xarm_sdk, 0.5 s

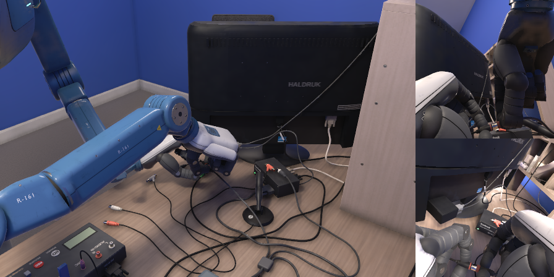R 605 -117 76, -1 20 -98, 97 23 4, 0, tips 26 53 154, 28 77 156, 9 64 89, -15 61 79, -31 59 72. L 605 -79 72, 85 -25 -46, -52 -35 -78, 0, tips 25 -55 153, 26 -78 156, 10 -64 89, -15 -61 80, -31 -59 72. Camera 480 -973 659, 12 87 -48, 99 -13 0
right.set_servo_cartesian([604.8, -117.3, 76.2, 177.8, -11.6, 103.8])
right.set_gripper_position(0)
right.move_thumb(26.0, 52.9, 153.7)
right.move_index(28.5, 77.3, 156.2)
right.move_middle(9.3, 63.7, 89.2)
right.move_ring(-14.6, 61.1, 79.4)
right.move_little(-31.1, 59.1, 72.2)
left.set_servo_cartesian([605.3, -79.1, 71.9, -120.5, -25.2, -92.1])
left.set_gripper_position(0)
left.move_thumb(25.2, -54.6, 153.4)
left.move_index(26.2, -77.6, 155.8)
left.move_middle(9.5, -64.4, 88.6)
left.move_ring(-14.7, -60.7, 79.5)
left.move_little(-31.3, -59.1, 72.4)

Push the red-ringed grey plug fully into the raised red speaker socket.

right.set_servo_cartesian([606.4, -120.4, 77.3, 177.8, -11.7, 103.7])
right.move_thumb(30.5, 72.3, 143.4)
right.move_index(29.7, 59.4, 145.6)
right.move_middle(9.3, 63.1, 89.5)
right.move_ring(-14.6, 60.9, 79.4)
right.move_little(-30.5, 59.0, 72.2)
left.set_servo_cartesian([605.1, -80.0, 72.0, -120.4, -25.2, -92.1])
left.move_thumb(28.7, -71.9, 145.3)
left.move_index(30.6, -58.8, 144.9)
left.move_middle(9.5, -64.4, 88.5)
left.move_ring(-14.2, -60.4, 79.5)
left.move_little(-30.6, -59.1, 72.6)
